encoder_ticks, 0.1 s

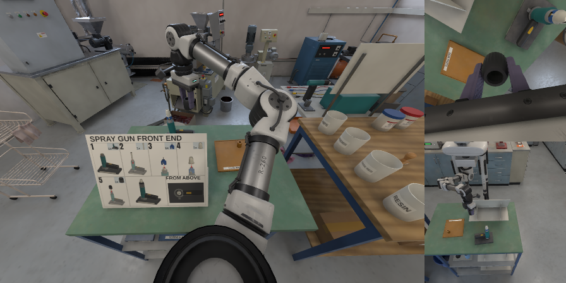R joints 28 108 -75 78 106 -108 -83, 778 127 289, -2 0 -100, 67 74 -2, 36. Torso joints 659. Base. Camera 251 3 593, 71 3 -71, 4 -100 0
2367,3272,1191,2935,3250,817,1103,36,659,0,0,2048

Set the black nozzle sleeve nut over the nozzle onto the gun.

2249,3288,1180,2797,3221,792,881,0,658,0,0,2048
